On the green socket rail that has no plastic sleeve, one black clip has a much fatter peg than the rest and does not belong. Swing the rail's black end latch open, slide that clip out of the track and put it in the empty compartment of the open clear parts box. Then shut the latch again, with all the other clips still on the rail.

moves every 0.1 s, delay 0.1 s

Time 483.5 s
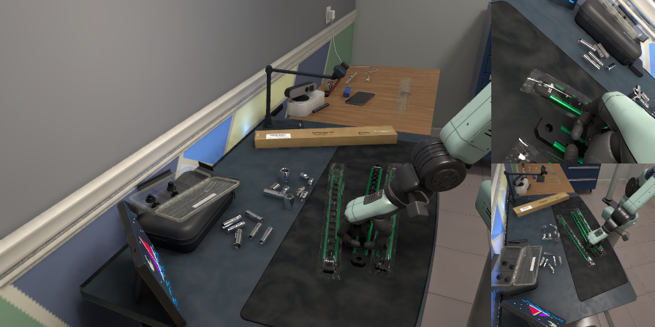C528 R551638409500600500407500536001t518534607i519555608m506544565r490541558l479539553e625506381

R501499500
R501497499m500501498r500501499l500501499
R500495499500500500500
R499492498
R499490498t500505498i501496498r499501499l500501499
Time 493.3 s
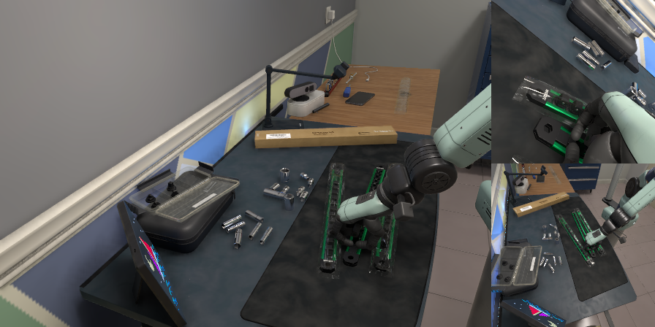C528 R548638410500600500410500543000t517536605i519554607m507544568r490540560l479540555e624509377

hold
R500499499
R500496499
R500493498
R499491497
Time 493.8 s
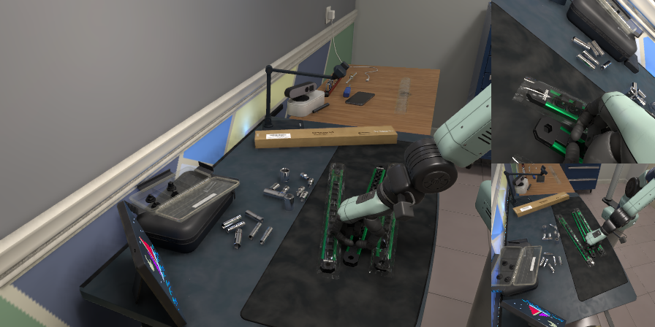C528 R548638410500600500410500543000t517536605i519554607m507544566r490541559l478541554e625509376

R498490496t501503500i501496499m500501499r500501499l500500499
R497489495t500502500i500498499m500501500
R497488493m500500501r500501500l501500500
R496487492m500500502r500500501l501500501
R495487489r500500502
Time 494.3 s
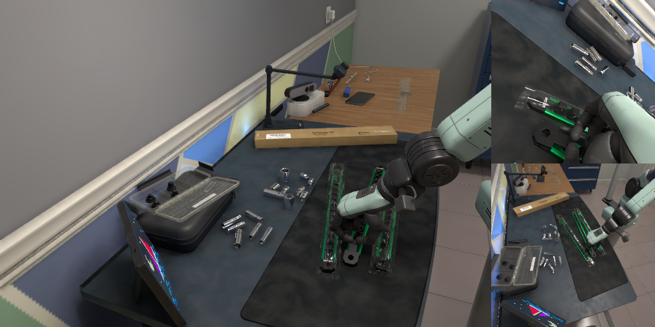C528 R547633408500600500410500543000t517536606i519555608m507544566r490542559l479541553e630508375

R493488487
R491490484
R491493483
R490496481
R490499480
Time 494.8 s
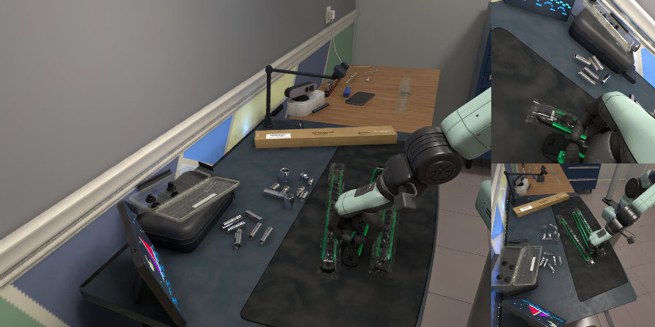C528 R544629401500600500410500543000t517536606i519555607m507544567r490542560l479541554e634510370

R490502480i501496498
R490506480t501501500i501497499
R490509482t500502500i500499500l500500501
R491511483i500500501
R493513486t500504501i500499502m500499507r500498506l500498506
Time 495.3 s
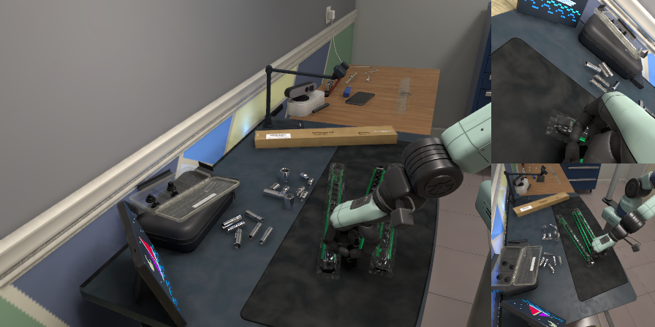C528 R540631393500600500410500543000t517538606i519552607m507544567r490542560l479541555e634515364

R494515489t500504501i500499501
R496515492t500504500
R496515494t500502499i500498499
R499511495t501502498i501496498m500500498r500501498l500501499
R502499502m500500497r500500497l501501499
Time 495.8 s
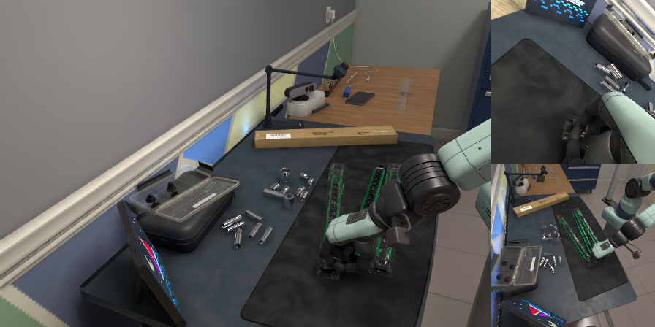C528 R538635390500600501410500543000t517540607i519552608m507543573r490540565l478539556e632520360

R503498503i500497498m500500497r500500497l501501499
Rm500500497r500500497
hold
Rr499501498
Rm500500499
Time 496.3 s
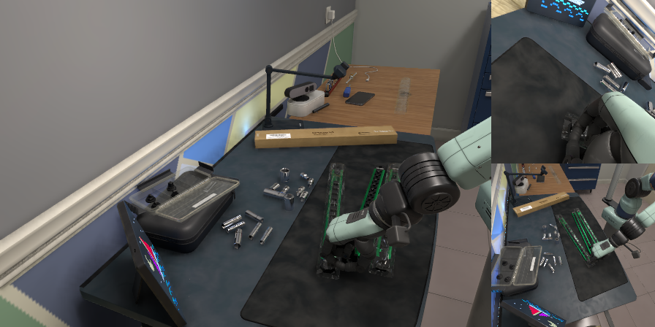C528 R539635390500600500410500543000t518540606i519551608m507543569r490541561l479540555e632518361

R500497500t500501499i500499499r500501500
R500493500t500498500i500504500m500500502r500500502l500500502
R501486500t500495500i499508500m499501504l500499503
R501480501t500494500i499509500r500500502l500499504
R502476504t500496500m500500502r500500502l500500502
R503475507m500500502r500500502l500500501
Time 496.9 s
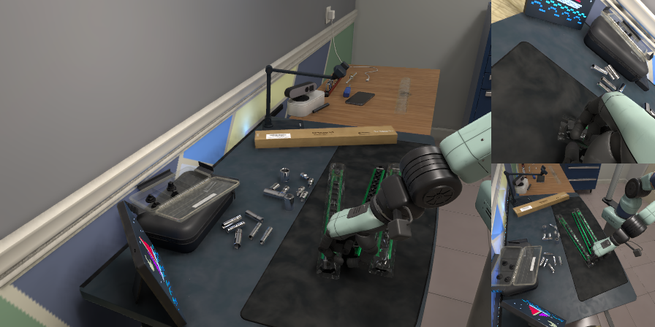C528 R539630391500600500410500543002t517535606i518559607m506544572r490541563l479539559e636516363

R505477510r500500502
R507480513m500500501
R506486512r500499501
R504492508
hold
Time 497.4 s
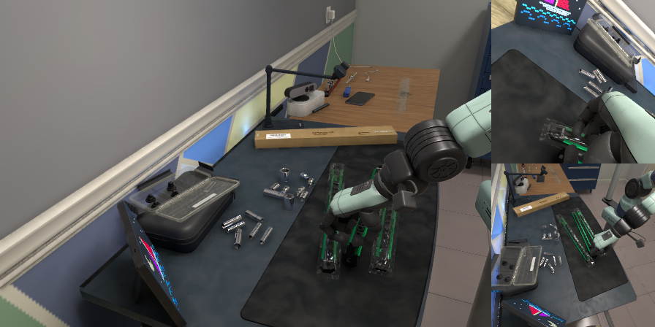C528 R541622395500600500410500543004t517534606i518561608m506544574r490540566l478539559e640510367

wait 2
Ri500500501
Rt500497505i498504507
Rt500485514i497518515
Rt500470518i497534516
Rt500465512i498534508
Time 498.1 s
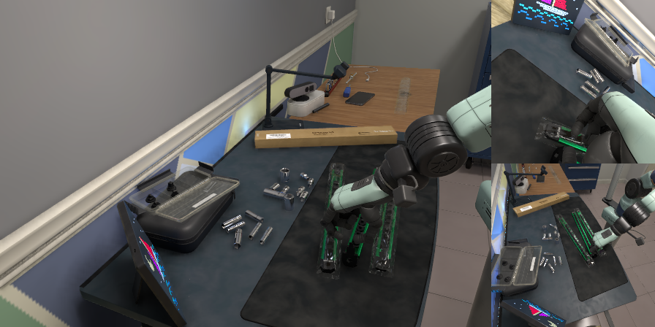C528 R541621395500600500410500543020t518524617i515574621m506544574r490540566l478539559e640510367

Rt499471502i500524499
Rt498484498
Rt498492498i501504499
hold
hold
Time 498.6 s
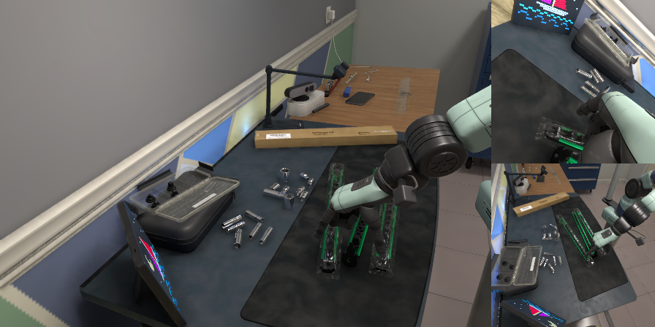C528 R541621395500600500410500543072t515488623i515606624m506544574r490540566l478539559e640510367

R501500501501504500500t500509502i500495502
R502499503501509500500i500489502
R504499506502515501500t500508501i500489501
R505498508502520501500t500504500i500495500
R506499510502523501500t500503500i500498500
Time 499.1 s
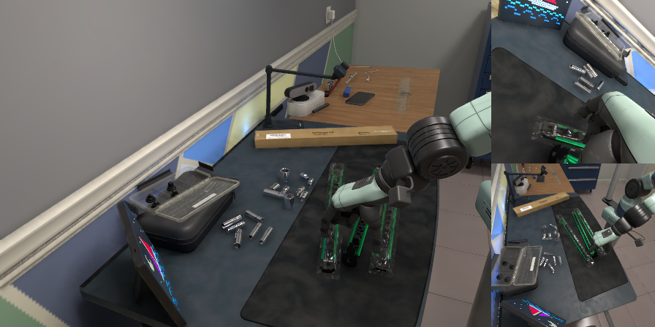C528 R542621397500600502416499555056t516498625i515594625m506544574r490540566l478539559e643516359

R506499510502524501500
R505499510502524501500t500505501i500493501r500500499
R505499509502524500500t500502500i500499500r500501500
R505498510502525500500t500505500i500495500m500500499r500500499
R505498510502525500500t500513500i501487500m500500497r500500497l501500498
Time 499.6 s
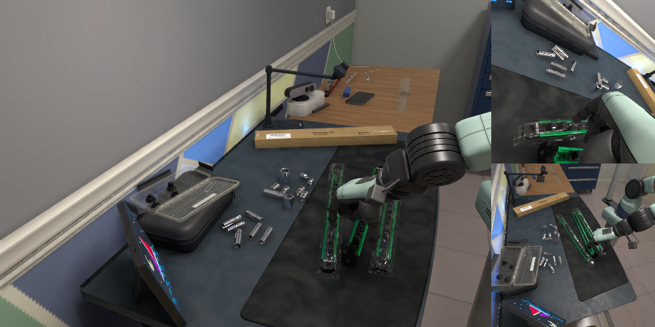C528 R544620401500600504440497580049t516503625i515590626m506544574r490540566l478539559e645531347

R506498510503525501500t499500500i500499500m500499500r500500501l501500500
R506499510503525501500t499494499i499508499m500500502l500500501
R506499510503524501500m500500502r500500502
R505499510502524500500t500496499
R505499510502524500500i500501500
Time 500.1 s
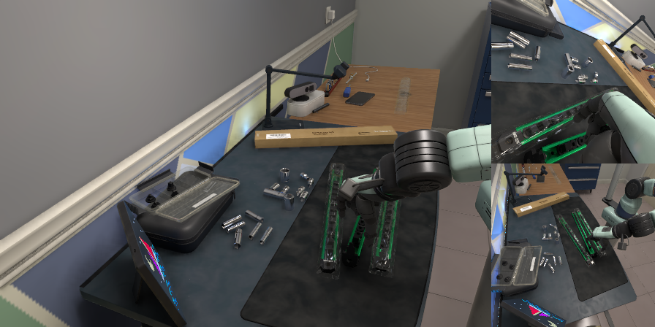C528 R546620406500600508472493596052t515501624i515593625m506544574r490540566l478539560e642543341

R505499511502525500500
R505499510502525501500
R505498511502525501500
R505499510502524501500
R505499511502524500500
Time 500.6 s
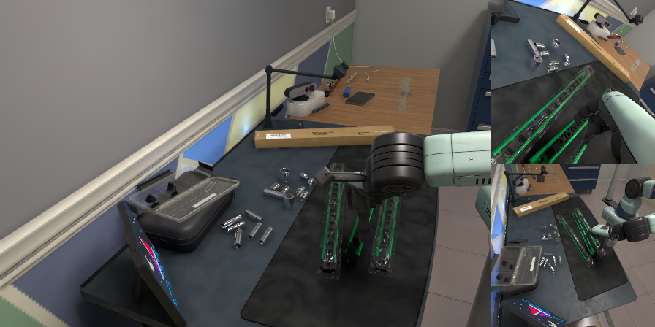C528 R548619410502599510508490599052t515501624i515593625m506544574r490540566l478539560e634551339

R505499510502524500500e477516503
R505498510502524500500
R504499508502521500500
R504499507501517500500
hold
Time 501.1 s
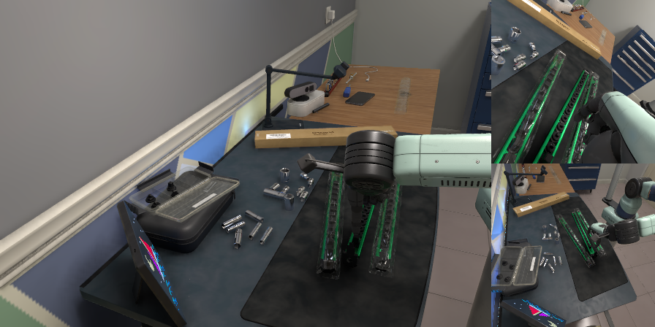C528 R550619414505599512538487591052t515501624i515593625m506544574r490540566l478539560e625556341

hold
R500500501500501500500
hold
R500500500
hold
R499502499
R498506497499500501500
R496511494
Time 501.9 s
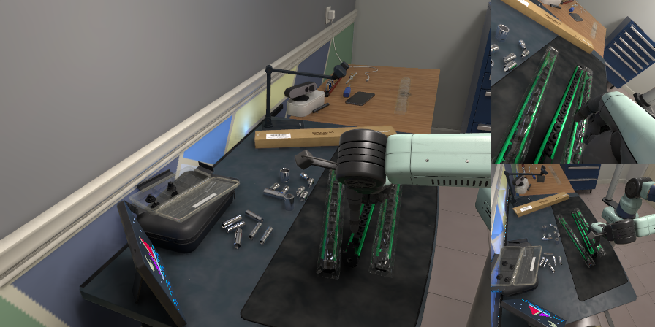C528 R550619415505599512542487590052t515501624i515593625m506544574r490540566l478539560e624557341

R494514491498500501500
R493514488
R492512485
R492511483
R491511482
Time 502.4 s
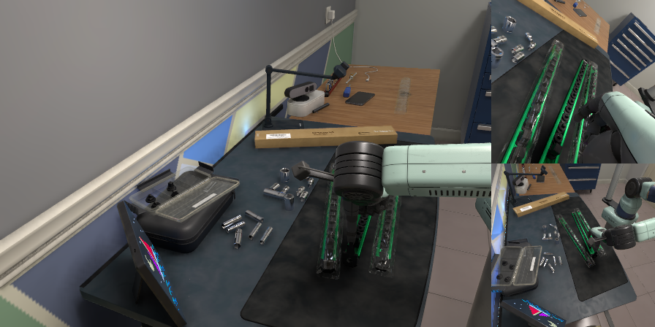C528 R548624410505599510542489590052t515501624i515593625m506544574r490540566l478539560e623559341

R492513484
R493514487501500499500
R496514493502500499500
R499512499503500498500
R502510503
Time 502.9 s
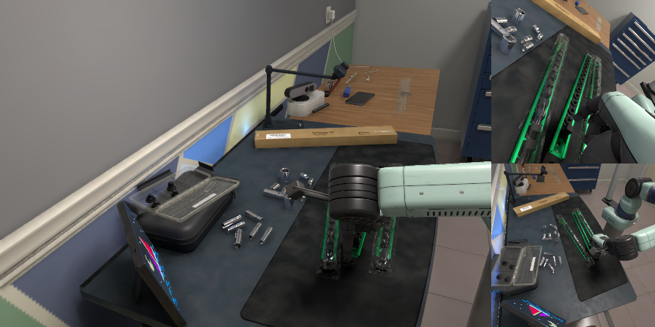C528 R545629405505599511542487590052t515501624i515593625m506544574r490540566l478539560e622563340

R503509505500500500500
R503508505499500501500
R502507504498500501500e501503499
R501506502498500501500
R500507501
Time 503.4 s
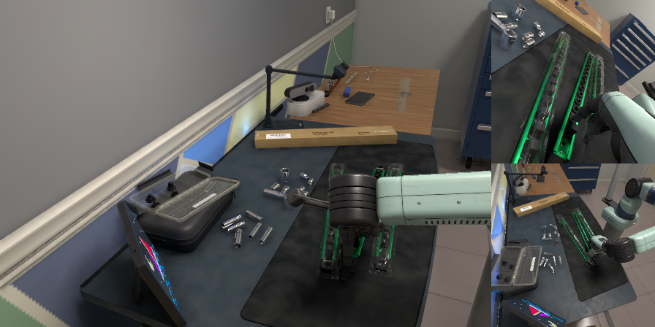C528 R546632406505599511542488590053t515500624i515593625m506544574r490540566l478539560e621564340

R500507501
Rt501501501
R501506500
Ri500501500
Rt502502501
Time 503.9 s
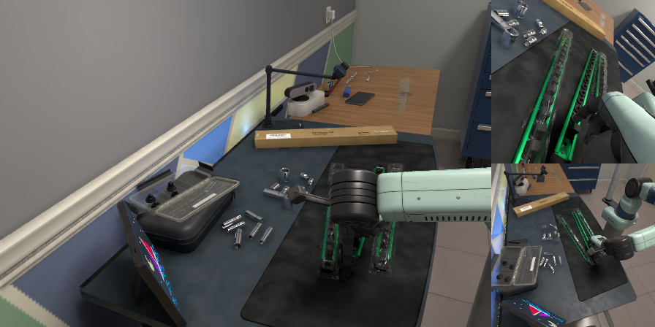C528 R546633406504600509542491590053t514500624i515592625m506544574r490540566l478539560e622563340

Rt502502500
Rt501504500i500498500
R500507499t501506501i500493501m500500499r500500499l501500499
R500507498502501499500t501517501i501483500m500500497r500500497l501500497
R500508498500501499500t502529499i502473498
R500508497499501500500t503532497i503470496m500500497r500500497l501500497
R499508496498500501500t502525496i503470495m500500497r500500497l501500497
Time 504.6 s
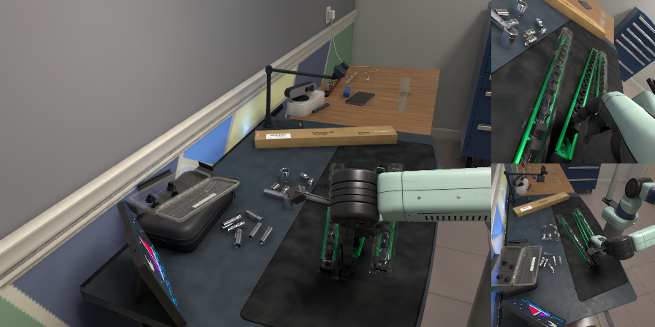C528 R546634406503600508543492590024t515520625i516574625m506544571r490540563l479539557e621564340

R499503498497500502500t499482501i498520501m500500503r500500502l500500502
Ri497531502m500499504r500500502l500500502
Rt499479501i497535501
Rt500492499i498529498m500500501r500500502l500500502
R501504501i499522497
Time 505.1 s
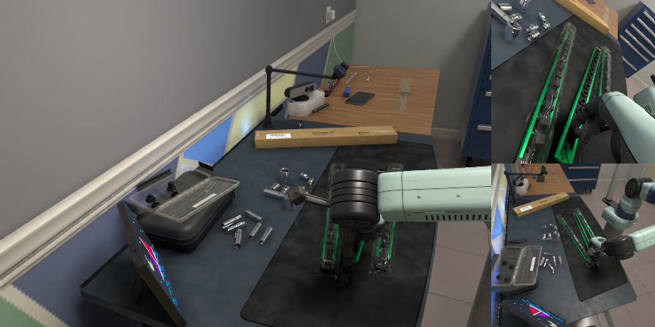C528 R545634405502600505543494590035t515512625i515582625m506543574r490540564l479539558e621563340

Rt500492500i499520497
Rt500490500
Rt500487500
Rt500486500
Rt500484500
Rt500482500
Rt500481500i500517498
Rt500480499
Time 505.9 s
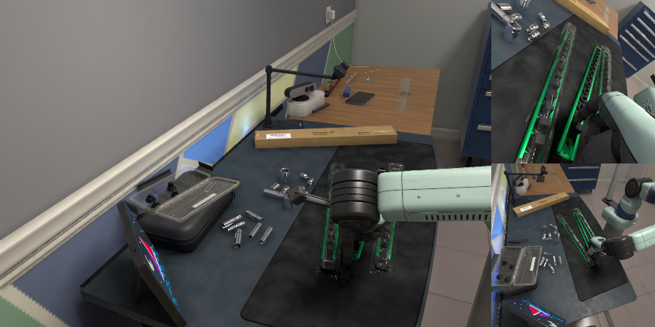C528 R546634405502600505543495590035t515515624i515586625m506543574r490540566l479539559e621562340

Rt500478499
Rt500485499i500513499
R501505501500500499500t500497500i500499500
R502506502502501498500t500507499i500490500m500500498r500501498l500501498
R502508503503501498500t501517498i501480498m500500497r500500497l500500497
R502509502504501498500t502525495i503473496m500500497r500500497l501500497
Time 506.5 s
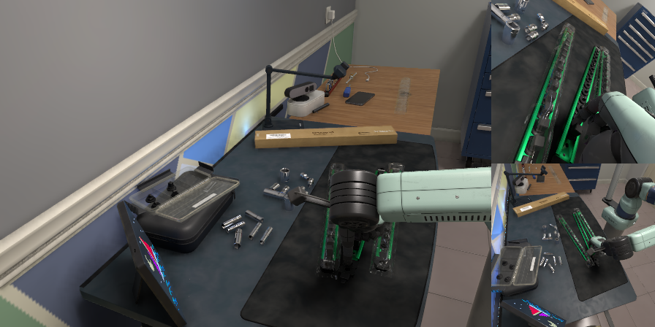C528 R546635406503600508544492590027t515520624i515580625m506543572r490540564l479539558e621564340

R501511501503500498500t500494500i500501500m500500499r500500499l501500500
R500512499503500498500t500484502i500503501m500500503r500500502l500500502
R500512499t500478503i499506501
Rt500477503i499506501r500500502l500500502
Rt501475503i499506501
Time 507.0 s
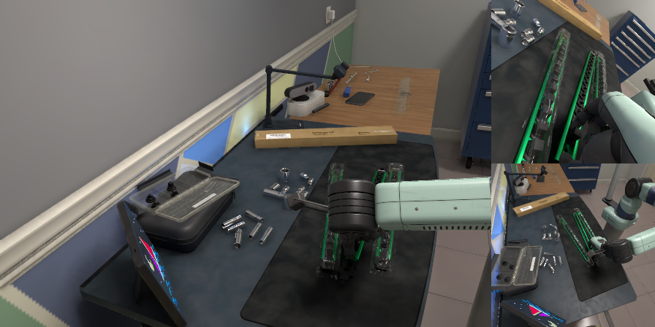C528 R546635407505599512544487589017t514527622i515575625m506543574r490540565l479539559e621566340

Rt501473502i499507501
Rt501472502i499508501
Rt502471501i499509500
Rt502470500i499510500
Rt502478502i499505501
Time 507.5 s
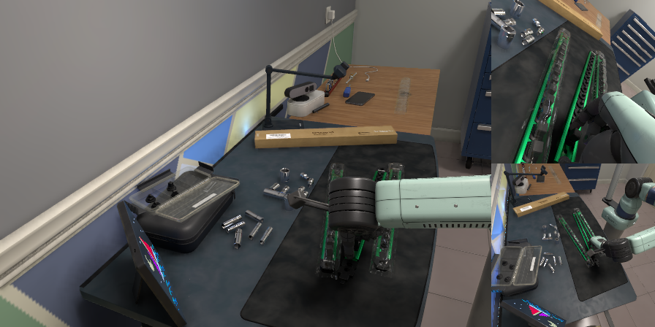C528 R546635407504599511544488589021t514523623i515574625m506543574r490540566l479539559e621565340

Rt501498502i500495500m500500499r500500499l500500499
Rt501501501i500494499m500500498
Rt502502500i501493499m500500498r500501498l500500498
Rm500500498
Rt501501501i501491499
Rt501502501i501490499m500500499r499500499l500500499
Rt501503501i501489499m500500499
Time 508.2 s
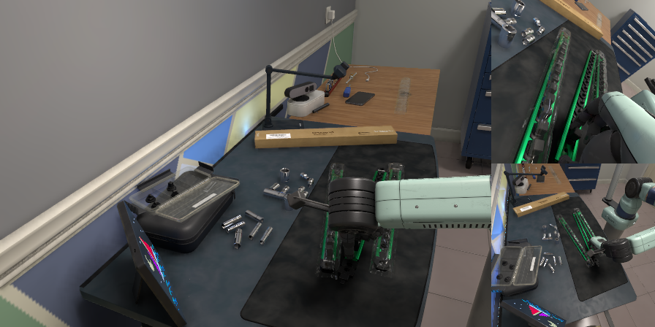C528 R546635407504599511544488589019t514526623i515575625m506543570r490541563l478539557e621566340

Rt501505500i501488498m500500498r500500498l500501499
Rt502506500i502486498
Rt502507499i502485497l501500499
Rt502508499i502484497
Rt502509499i502483497m500501499r500500499l500500499
Rt502510499i502482497
Rt502511498i502481496
Rt502513498i502480496m500500499r500501499
Rt502514497i502479495l501500499
Rt503515497i503478495m500500499
Rt503516496i503476494m500500499
Rt503517496i503475494r499500499l500501499
Rt503518496m500500499
Rt503519495i504473493
Rt503520495i504472493m500500499r500500499
Rt503521494i503471492l500500499
